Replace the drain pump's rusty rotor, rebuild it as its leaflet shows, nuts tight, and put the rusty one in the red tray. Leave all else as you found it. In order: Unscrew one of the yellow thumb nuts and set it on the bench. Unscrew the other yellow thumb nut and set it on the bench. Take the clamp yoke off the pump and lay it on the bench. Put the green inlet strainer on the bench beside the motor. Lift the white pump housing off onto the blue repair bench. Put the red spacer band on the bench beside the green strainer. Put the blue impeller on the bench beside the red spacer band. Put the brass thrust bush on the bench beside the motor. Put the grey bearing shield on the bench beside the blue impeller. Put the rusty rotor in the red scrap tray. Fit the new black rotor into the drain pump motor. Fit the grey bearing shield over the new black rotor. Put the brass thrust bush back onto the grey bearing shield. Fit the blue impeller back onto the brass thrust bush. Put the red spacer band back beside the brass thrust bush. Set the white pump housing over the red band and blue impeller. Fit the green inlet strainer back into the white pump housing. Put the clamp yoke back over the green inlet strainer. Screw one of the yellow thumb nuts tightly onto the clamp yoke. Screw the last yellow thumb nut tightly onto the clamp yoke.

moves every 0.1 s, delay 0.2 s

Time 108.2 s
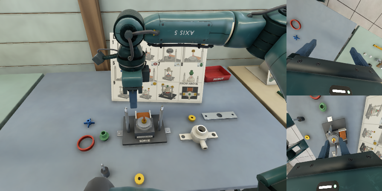C542 R496578330499600501493499600031e571526326 L392567296500600500404500473110e368533228 E484542

R504534499
R500518499499500500500
hold
hold
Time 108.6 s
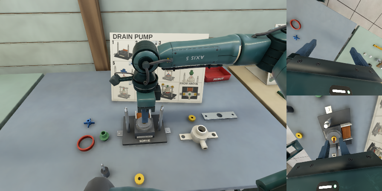C542 R502595329500600500493500600031e577534325 L392567296500600500404500473110e368533228 E484542

R500500500
R500501500
R500506500
R500511500e499501500
R500509500
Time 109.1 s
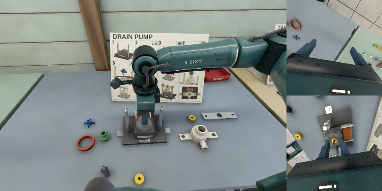C542 R502597329500600500493500600031e577535326 L392567296500600500404500473110e368533228 E484542

hold
hold
R500500500500500500469
hold
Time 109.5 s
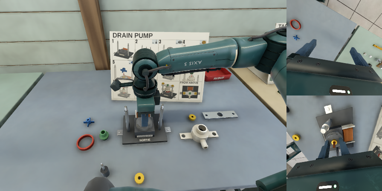C542 R502598329500600500493500600031e576534326 L392566296500600500404500473110e368532229 E484542

hold
hold
hold
hold
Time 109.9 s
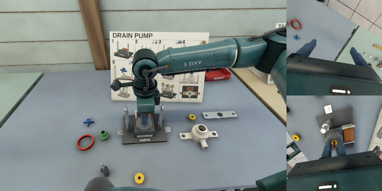C542 R502598329500600500493500600017e576534326 L392566296500600500404500473110e368532229 E484542

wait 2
R500487500
R500474500
R501466501
R502464502
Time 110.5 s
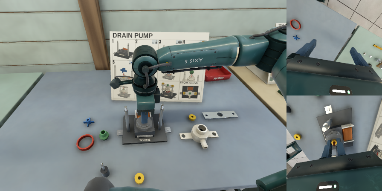C542 R502594329500600500493500600017e576534325 L392566296500600500404500473110e368532229 E484542

R508463506
R515467512
R525484519
R532506523
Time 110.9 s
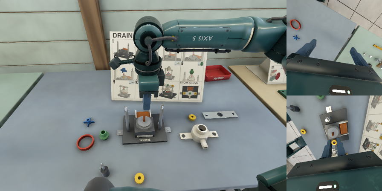C542 R504579330500600500493500600017e578527324 L392566296500600500404500473110e368532229 E484542

R534523525
R532531524501501499500e523513491
R530536522e518512492
R528539520
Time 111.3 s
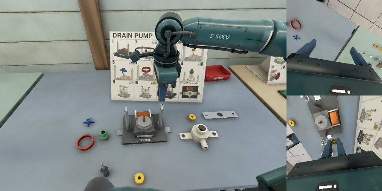C542 R518583340500600499493501600017e588529320 L392566296500600500404500473110e368532229 E484542

R526541519
R523541517
R519541514
R514537510
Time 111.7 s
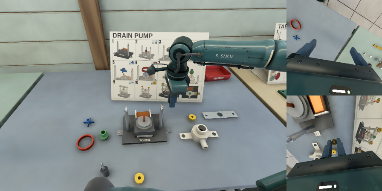C542 R529600349500600500494500600017e596536317 L392566296500600500404500473110e368532229 E484542

R508527505
R502516501
R500507500
R500502500500499500500
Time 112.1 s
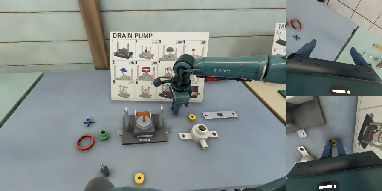C542 R534614353500600500494500600017e597542316 L392566296500600500404500473110e368532229 E484542

hold
hold
R500501500
R500501500500500500513
R500500500
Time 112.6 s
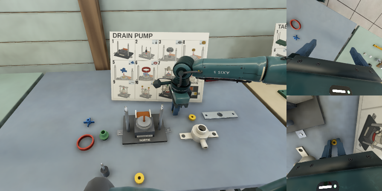C542 R534614353500600500493500600017e597543316 L392566296500600500404500473110e368532229 E484542

hold
hold
R500497500
R499484500
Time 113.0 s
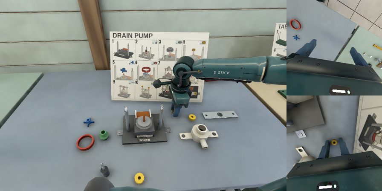C542 R534615353500600500493500600030e597543316 L392566296500600500404500473110e368532229 E484542

R499469499
R496456498
R493451495500501500540e500479499
R488450492
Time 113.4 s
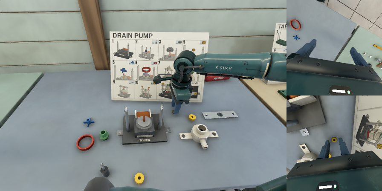C542 R534608353500600500493500600030e598541316 L392566296500600500404500473110e368532229 E484542

R483452488
R477458483
R470464478
R464476474
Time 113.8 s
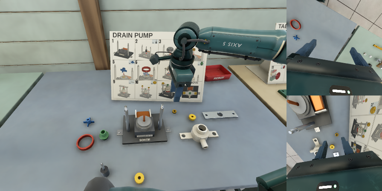C542 R529586349500600500494500600049e597532316 L392566296500600500404500473110e368532229 E484542

R460488472e472487512
R461505471e471493512
R464520472
R473534479
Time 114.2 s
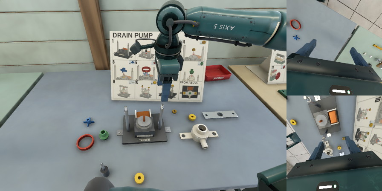C542 R515575338500600501494499600070e587526320 L392566296500600500404500473110e368532229 E484542

R483543487
R493541494
R498532498
R500517500
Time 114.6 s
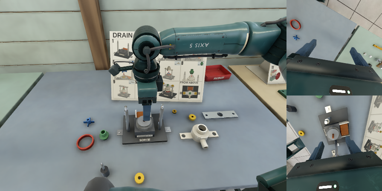C542 R503588329501600500494500600070e577530325 L392566296500600500404500473110e368532229 E484542

hold
hold
hold
R500506500 Le500495500
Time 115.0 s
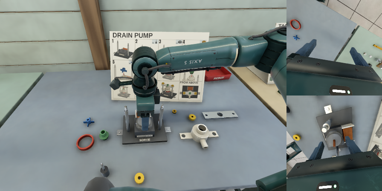C542 R502597329500600500494500600070e576534326 L392566296500600500404500473110e368532229 E484542

R500512500499499500500
R500514500
R500513500500500500500
hold
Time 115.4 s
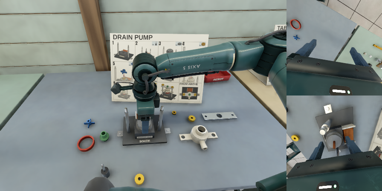C542 R502602329500600499493501600070e576536326 L392568296500600500404500473110e368533229 E484542

R500502500
R500500500
R500500500500500500460
R501500500500500500460
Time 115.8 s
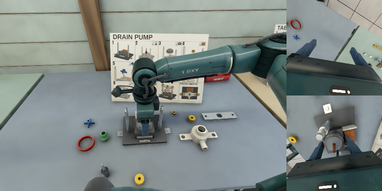C542 R502604329500600500493500600070e576538326 L392568296500600500404500473110e368533228 E484542

R500500500500500500460
R500500500500500500460
R500500500500500500490
R500500500500500500490
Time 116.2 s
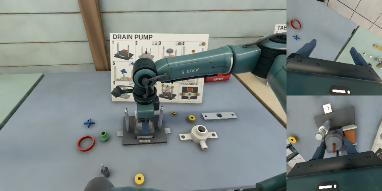C542 R502604329500600500493500600057e576538326 L392568296500600500404500473110e368533228 E484542

R500500500500500500490
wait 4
R500487500
R500474500
R500468500
R500468500
R496463502
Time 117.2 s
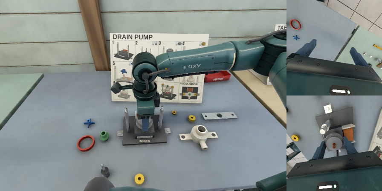C542 R502599329500600500493500600057e576535326 L392568296500600500404500473110e368533228 E484542

R491459504
R478463510
R466472515
R458489518
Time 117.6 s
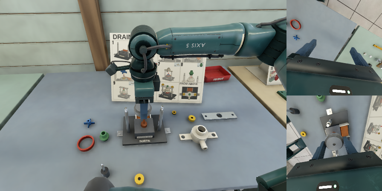C542 R500583329500600500493500600057e575528325 L392568296500600500404500473110e368533228 E484542

R456505520e455499504
R457519519
R460528518
R465537516
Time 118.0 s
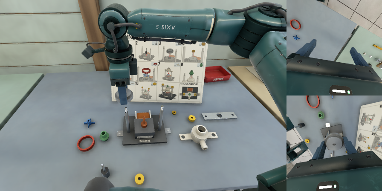C542 R484577337501600499493501600057e557525327 L392568296500600500404500473110e368533228 E484542

R471543513
R477548510
R483550507
R490548505
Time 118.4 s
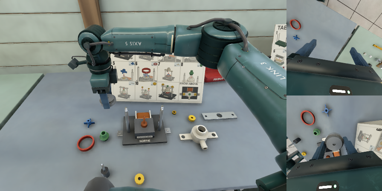C542 R468591343501600499493501600057e540533327 L392568296500600500404500473110e368533228 E484542

R496542503
R499531501
R499519499
R500508500
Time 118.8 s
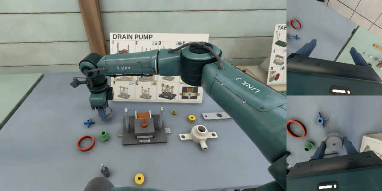C542 R463611346500600499493501600057e534544326 L392568296500600500404500473110e368533228 E484542

hold
R501502500
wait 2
R500501500
R500500500500500500513
hold
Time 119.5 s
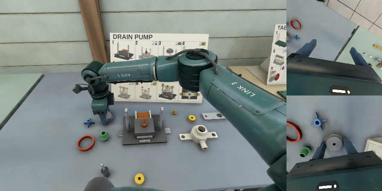C542 R463615346500600500493500600057e533546326 L392568296500600500404500473110e368533229 E484542

hold
hold
R500498500
R500488498
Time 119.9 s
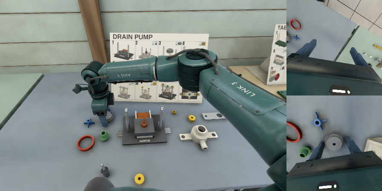C542 R463615346500600500493500600070e533546326 L392568296500600500404500473110e368533228 E484542

R500478496500499500500
R501474491502495500500
R503476485504490500460
R504478485505486500460
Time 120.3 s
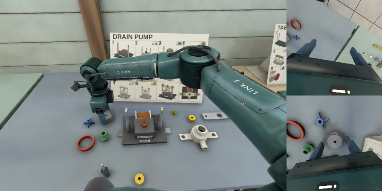C542 R463611345500600500492500600070e534544326 L392568296500600500404500473110e368533228 E484542

R505479486505484500460
R506480488505483499463
R506480488506482498500
R506480488506482498500
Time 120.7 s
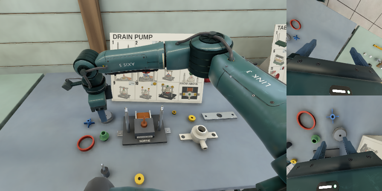C542 R464601339499600507474493596050e538537327 L392568296500600500404500473110e368533228 E484542

R507480488505482498500
R508480489505483497500
R509479490506483497500
R509480490506483497500
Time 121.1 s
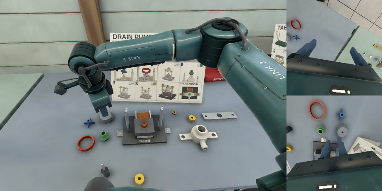C542 R467592333499599516448486584022e542530327 L392568296500600500404500473110e368533228 E484542

R510479490506483496500
R510479490506483496500
R510480490506483496500
R512480491506483495500
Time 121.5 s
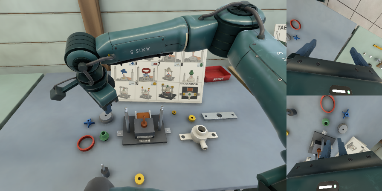C542 R471583329498597525427482566022e546523326 L392568296500600500404500473110e368533228 E484542

R512480492506483494500e509482495
R513481492506483494500e509481494
R514481492506484494500e511485495
R514481492506484494500e511487495
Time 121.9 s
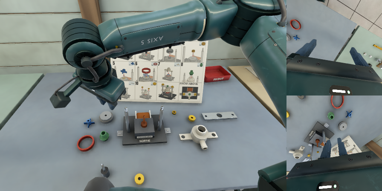C542 R476574325497594533412482543022e550516325 L392568296500600500404500473110e368533228 E484542

R515482492506484493500
R517483494506484493500
R518484494506484493500
R519487496506485492500
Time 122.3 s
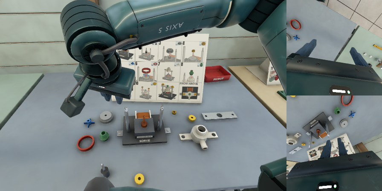C542 R483566321497591541402488519022e555510322 L392567296500600500404500473110e368533228 E484542

R520491498505487493500
R524503502503493496500
R529516506
R524532512500500499500
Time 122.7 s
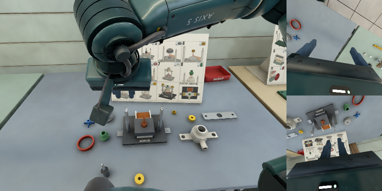C542 R491560320496587549400498495022e562506320 L392567296500600500404500473110e368533229 E484542

R516544517
R508550519500500500500
R505549518e504526507
R502541514
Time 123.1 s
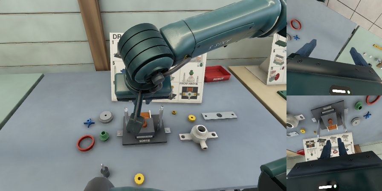C542 R501572325497587549400500493022e572514322 L392567296500600500404500473110e368533228 E484542

R500531508
R499517503
hold
R500500500
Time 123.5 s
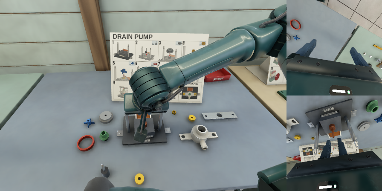C542 R502590331497587549400500493022e573524325 L392567296500600500404500473110e368533228 E484542

hold
R500501500
R500508500
R500514500
R500516501
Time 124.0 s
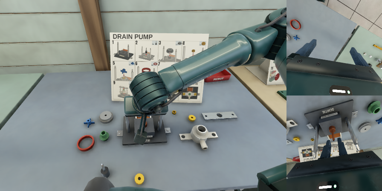C542 R502592331497587550400500493022e573525325 L392567296500600500404500473110e368533229 E484542

R500515501
R500509500
R500503500
hold
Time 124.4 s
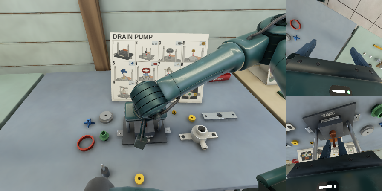C542 R502598331497587549400500494022e572529326 L392567296500600500404500473110e368533229 E484542

R500500500500500500478
hold
hold
hold
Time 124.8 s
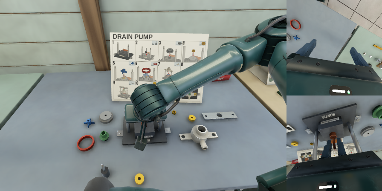C542 R502599331497587550400500493014e572529326 L392567296500600500404500473110e368533229 E484542

hold
hold
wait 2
R500486500
R501472501
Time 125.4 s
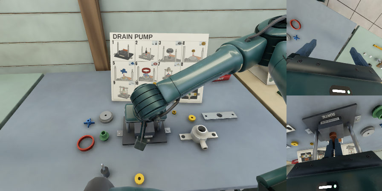C542 R502599331497587550400500493006e572529326 L392567296500600500404500473110e368533229 E484542

R508462507
R516459514500501500500
R524460522500503500500
R530465529500503500500
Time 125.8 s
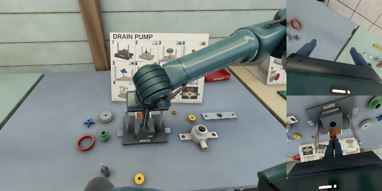C542 R504586333496587549400500493006e576524324 L392567296500600500404500473110e368533229 E484542

R534469533500503499500e536494481
R536473534500504499500e531495481
R538476534500504500500
R538479535500504500500
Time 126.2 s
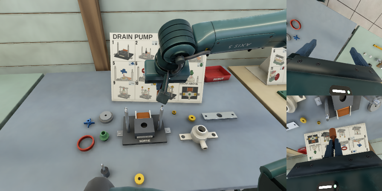C542 R517572346499587549400500498006e591520317 L392568296500600500404500473110e368533228 E484542

R539482536501504500500
R539484536501504499500
R540486536500504499500
R540487537500504500500
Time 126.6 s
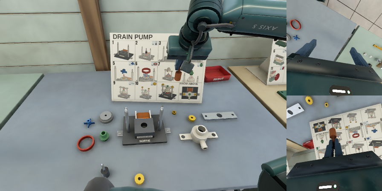C542 R534563361501587549400499504006e603521309 L392568296500600500404500473110e368533228 E484542

R541490537501503500500e508502493
R541492537501503499500e505500495
R542494538501504499500
R541497538501504500500
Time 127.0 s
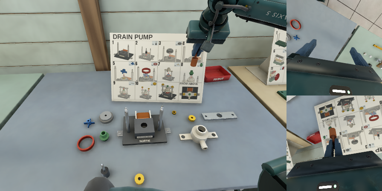C542 R552558377504587548400500509006e608523305 L392568296500600500404500473110e368533228 E484542

R541500538500504500500
R541504537501504500500
R540508536501504499500
R540513537501504499500
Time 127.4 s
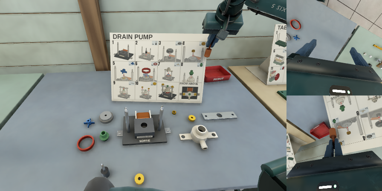C542 R570557393506588548401499514006e607524306 L392567296500600500404500473110e368533228 E484542

R537519535501503499500
R535525533501503500500
R532532529501504500500
R528540526500504499500
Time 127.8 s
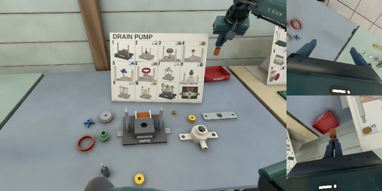C542 R587564409509587548402500519006e603527310 L392567296500600500404500473110e368533228 E484542

R520546520501503499500
R513549513501503500500
R507544507
R501534503
